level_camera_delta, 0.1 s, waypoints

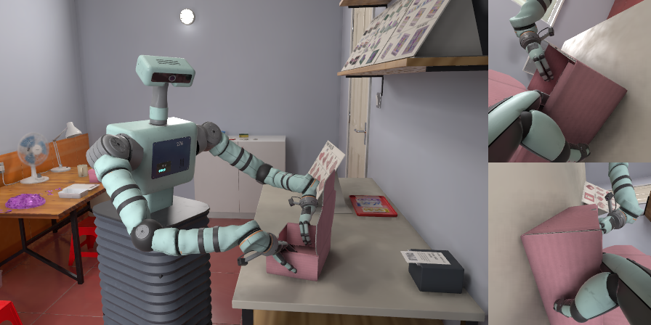R 142 541 1068, 61 78 -11, 37 -16 92, 5, tips 13 28 104, 18 45 105, 3 47 105. L 219 544 1282, 20 96 -17, 36 9 93, 36, tips 13 -19 105, 18 -67 106, 4 -67 106. Base. Camera 573, 0 20 98, 100 2 0

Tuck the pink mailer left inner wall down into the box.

R501504498500500500495t501510496i499493497m500497499 L501501501510500497493t500493500i499501500m500500500 B500500500
